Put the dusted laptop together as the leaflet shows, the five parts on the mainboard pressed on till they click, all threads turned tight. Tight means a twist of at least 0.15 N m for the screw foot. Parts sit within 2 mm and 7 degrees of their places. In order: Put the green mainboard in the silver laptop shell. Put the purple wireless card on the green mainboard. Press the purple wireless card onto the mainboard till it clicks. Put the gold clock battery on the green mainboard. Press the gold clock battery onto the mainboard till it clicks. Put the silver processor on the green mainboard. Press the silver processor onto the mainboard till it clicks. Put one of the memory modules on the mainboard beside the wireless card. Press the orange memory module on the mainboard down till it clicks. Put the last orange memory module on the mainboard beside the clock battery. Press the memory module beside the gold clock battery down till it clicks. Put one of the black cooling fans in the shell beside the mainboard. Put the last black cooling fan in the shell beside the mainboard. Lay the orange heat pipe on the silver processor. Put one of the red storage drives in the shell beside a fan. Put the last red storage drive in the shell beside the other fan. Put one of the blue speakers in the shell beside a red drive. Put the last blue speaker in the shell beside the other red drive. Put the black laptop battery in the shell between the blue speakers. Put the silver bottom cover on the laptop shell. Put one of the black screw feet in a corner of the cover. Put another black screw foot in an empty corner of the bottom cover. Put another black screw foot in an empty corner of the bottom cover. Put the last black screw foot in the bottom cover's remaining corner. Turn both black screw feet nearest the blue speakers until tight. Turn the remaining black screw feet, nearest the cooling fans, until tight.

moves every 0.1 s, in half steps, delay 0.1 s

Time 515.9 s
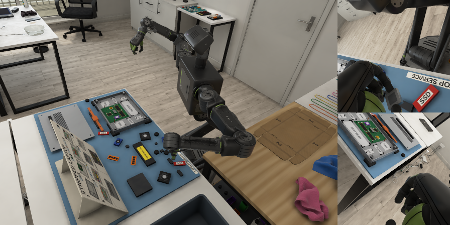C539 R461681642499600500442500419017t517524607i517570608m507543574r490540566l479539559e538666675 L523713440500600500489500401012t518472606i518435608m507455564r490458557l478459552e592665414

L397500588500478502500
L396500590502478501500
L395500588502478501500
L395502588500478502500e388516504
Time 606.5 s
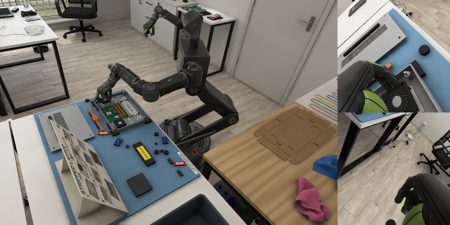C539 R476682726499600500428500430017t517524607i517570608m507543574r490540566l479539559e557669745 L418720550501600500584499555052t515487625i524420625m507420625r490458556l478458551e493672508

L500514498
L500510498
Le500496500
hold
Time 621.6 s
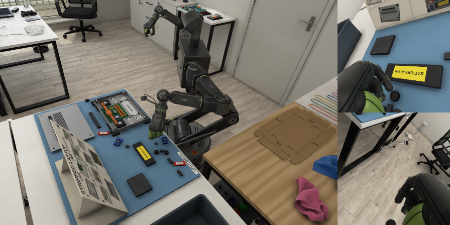C539 R477681726499600500428499430017t517524607i517570608m507543574r490540566l479539559e557669745 L502714464500600500523500597019t517478607i517432608m506456574r489460566l479461560e585667483

L600500419500470498500t500498500
L598504420498470499500
L593512425498470499500
L573538442500478500500
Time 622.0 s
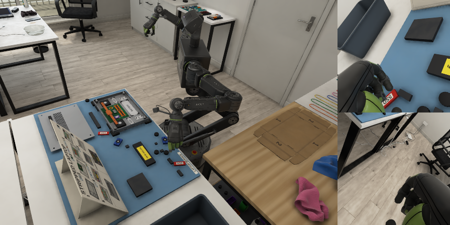C539 R477681726499600500428499430017t517524607i517570608m507543574r490540566l479539559e557668745 L524714446500600500500500600017t517476607i517431608m506456575r490460566l479461560e599666490

L546564460500486500500e517512510
L522564480
L504548493
L500526500
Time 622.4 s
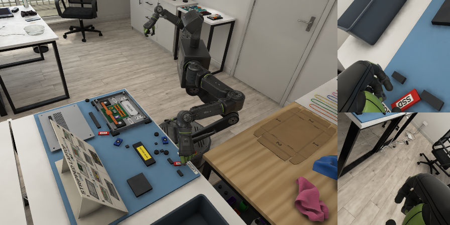C539 R477681726499600500428499430017t517524607i517570608m507543574r490540566l479539559e557668745 L535725437499600500488499599017t517475607i517431608m506456575r490460566l479461560e603668493

L498508500500498500500
hold
hold
hold
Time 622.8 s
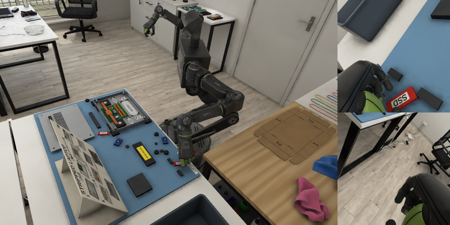C539 R477681726499600500428499430017t517524607i517570608m507543574r490540566l479539559e557668745 L535729436499600500487500599017t517475607i517431608m506456575r490460566l479461560e602668493

hold
L496498501
hold
L496498501
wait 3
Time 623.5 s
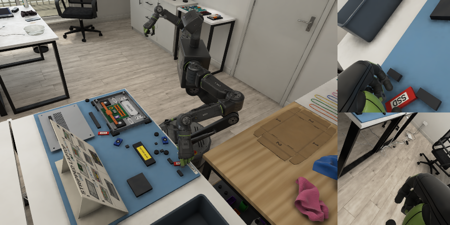C539 R477681726499600500428499430017t517524607i517570608m507543574r490540566l479539559e557668745 L535728437499600500487500599017t517475607i517431608m506456575r490460566l479461560e602668493

L500510502
L500520502500500498500
L500524502
L500520500
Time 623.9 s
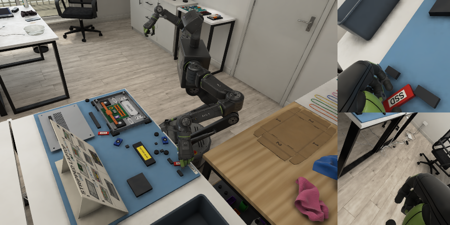C539 R477681726499600500428499430017t517524607i517570608m507543574r490540566l479539559e557668745 L535731437500600500487500599017t517475607i517431608m506456575r490460566l479461560e602668493

L500512500
hold
L498502500
hold
Lt500496500i500504501
hold
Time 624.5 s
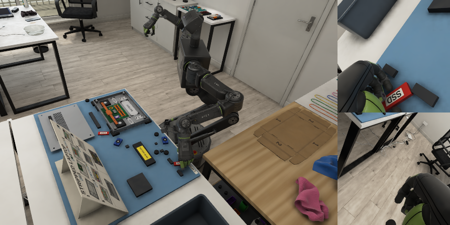C539 R477681726499600500428499430017t517524607i517570608m507543574r490540566l479539559e557668745 L535733437500600500487500599017t517475606i517431607m506456575r490460566l479461560e601668492

Li500505501
Lt501497500i501505500
Li501505500
Li501505500
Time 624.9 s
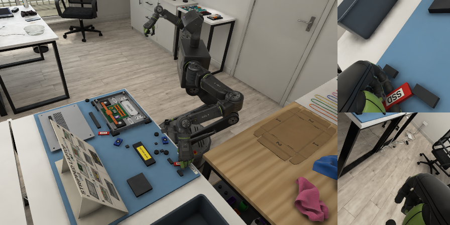C539 R477681726499600500428499430017t517524607i517570608m507543574r490540566l479539559e557668745 L535733437500600500487500599010t517471607i518435608m506456575r490460566l479461560e601668492

Lt500503500i500501500
Lt500500499i500502499m500500499r500500499l500500499
Lt500497498i500504498m500500497r500500497l500500497
Li500505498l501500497
Lt500496499m500500497r500500497
L499492502i501505499m500500497r500500497l501499497
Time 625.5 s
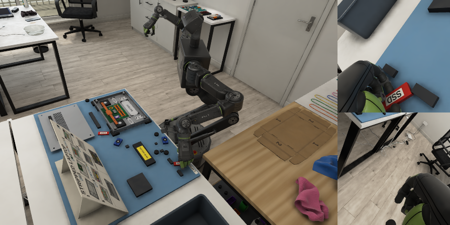C539 R477681726499600500428499430017t517524607i517570608m507543574r490540566l479539559e557668745 L535733437500600500487500599009t518470605i518436607m506456572r491460564l479461558e601668492

L498482500m500500497
L498466500m500500497r500500497
L498452500m500500497r500500497l500500498
L496438501e505498505
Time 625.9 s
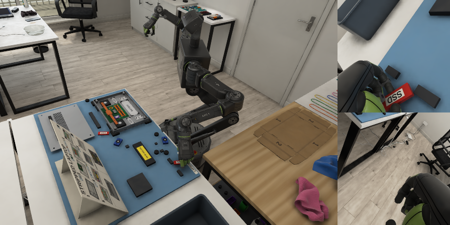C539 R477681726499600500428500430017t517524607i517570608m507543574r490540566l479539559e557668745 L535730437500600500488500599008t517470606i518437608m506456569r491460561l479460555e602668493

L492434508500502500500m500500497r499499497l500500498e505498505
L468442530500514500500e502496501
L443456554498524499500m500500497l500499498e490494494
L421476574498532499500e485500487
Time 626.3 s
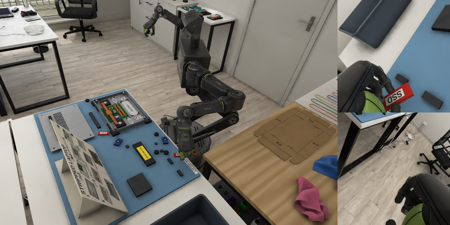C539 R477681726499600500428499430017t517524607i517570608m507543574r490540566l479539559e557668745 L531715441500600500494500600008t518470606i518437608m506456565r490460557l479460552e602666493

L409492587498538500500
L406498590498542500500m500499499r500498499l500499499
L406500590500542500500
L406500590500540500500
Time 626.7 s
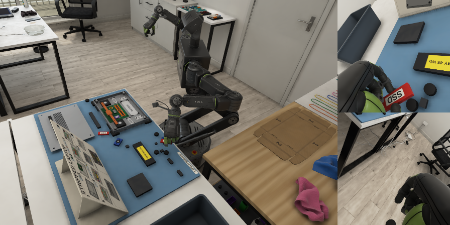C539 R477681726499600500428499430017t517524607i517570608m507543574r490540566l479539559e557669745 L515714458500600497519503598008t518470606i518437608m506456563r490459557l478459551e597666489

L406500592498540500500
L408500591498540500500e429508467
L408500589499540502500e421510471
L406500590499542502500
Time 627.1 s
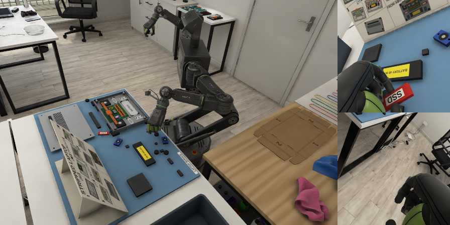C539 R477681726499600500428499430017t517524607i517570608m507543574r490540566l479539559e557669745 L495714478499600496547504588009t518470606i518437608m506455563r490458556l478458551e582667482

L406500592500542502500
L408500589500540502500
L411506586499538502500
L428530570498532500500
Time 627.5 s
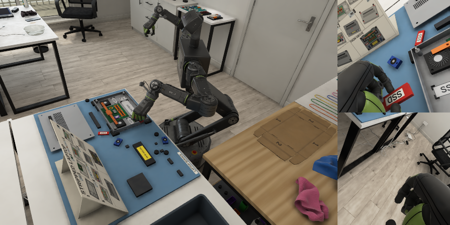C539 R477681726499600500428500430017t517524607i517570608m507543574r490540566l479539559e557669745 L476714498497600496572505569009t518470606i518437608m506455563r490458556l478458551e562668478

L448554549500524500500
L471558525500512502500
L490546509500504502500
L500526500
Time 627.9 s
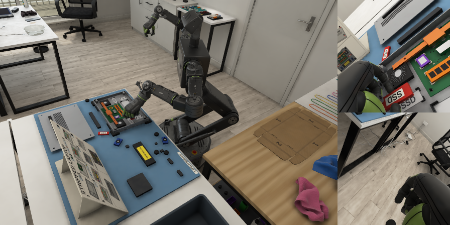C539 R476682726499600500428500430017t517524607i517570608m507543574r490540566l479539559e557669745 L464724510495600496583506555009t518470606i518437608m506455563r490458556l478458551e547670478

hold
hold
hold
hold
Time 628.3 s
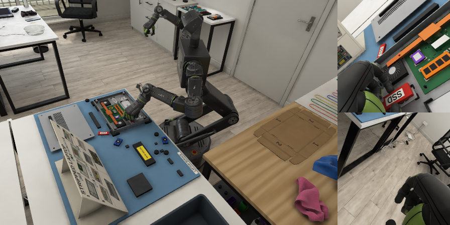C539 R476681726499600500428499430017t517524607i517570608m507543574r490540566l479539559e557669745 L464726510495600496583506555009t518470606i518437608m506455563r490458556l478458551e547671478

hold
hold
hold
L500500498
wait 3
L500508498500498502500
L498514499500496502500
L498512500
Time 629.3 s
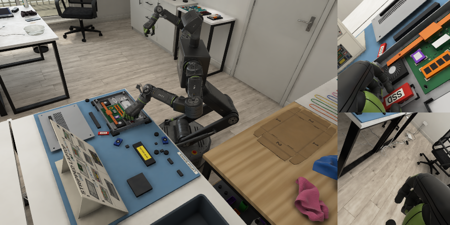C539 R476682726499600500428499430017t517524607i517570608m507543574r490540566l479539559e557669745 L464727510494600496583507556009t518470606i518437608m506455563r490458556l478458551e548671478

hold
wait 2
L500502498
L500506498
L500510500
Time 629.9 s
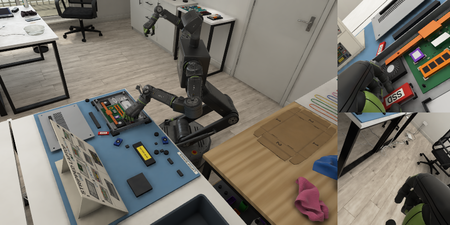C539 R476681726499600500428499430017t517524607i517570608m507543574r490540566l479539559e557669745 L464729510494600496582507556009t518470606i518437608m506455563r490458556l478458551e547671478

L500508500
L500504500
hold
hold
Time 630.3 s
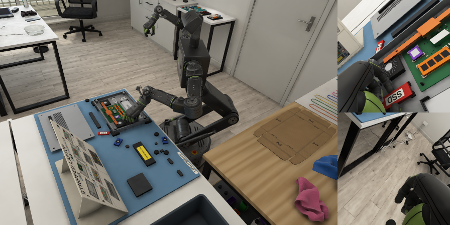C539 R476681726499600500428499430017t517524607i517570608m507543574r490540566l479539559e557669745 L464730510494600496582507556009t518470606i518437608m506455563r490458556l478458551e547671478

hold
hold
L500500500
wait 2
Lt500499500i500503499
Lt500501500i500501500
Lt500502500i500498500
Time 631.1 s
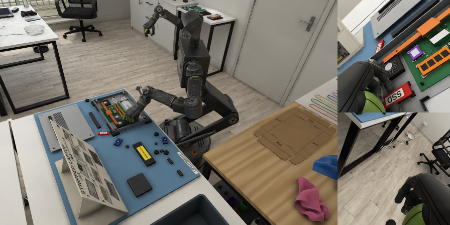C539 R476682726499600500428500430017t517524607i517570608m507543574r490540566l479539559e557669745 L464730510494600496582507556009t517470606i518436608m506455563r490458556l478458551e547671478

Lt500503500i500497500
hold
hold
L500488498
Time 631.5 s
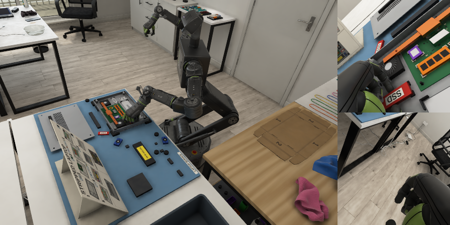C539 R477681726499600500428499430017t517524607i517570608m507543574r490540566l479539559e557669745 L464730510494600496582507556013t517473606i518434608m506455563r490458556l478458551e547671478

L498468499i500499500
L491446496502494500500m500500502r500501501l500501501
L481432488502486500500m500501506r500503503
L464442476501472498500r500502506l501502505
